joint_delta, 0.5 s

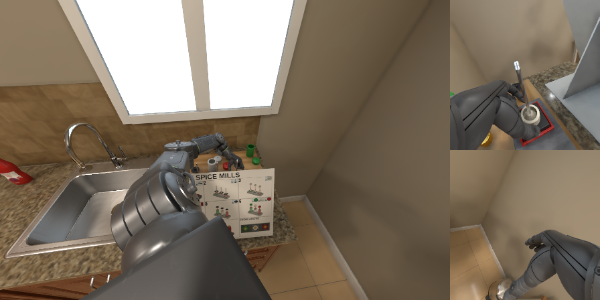R joints -9 133 44 118 111 -68 55, 429 -199 1472, 0 0 -100, 100 0 0, 81, tips 13 -10 103, 18 89 104, 3 90 105, -11 90 102, -24 88 86. L joints 24 61 -34 45 124 -72 -63, 426 484 989, -22 -43 -87, -89 46 0, 32, tips 13 -9 105, 13 -70 106, 6 -36 62, -9 -34 55, -18 -33 50. Torso joints 941. Base. Head 58 42. Camera 98 73 1619, 39 63 -67, 85 -53 0

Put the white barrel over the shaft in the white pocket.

L298622588636625650550507t500505500i500495500m500500499r500500500l500500500
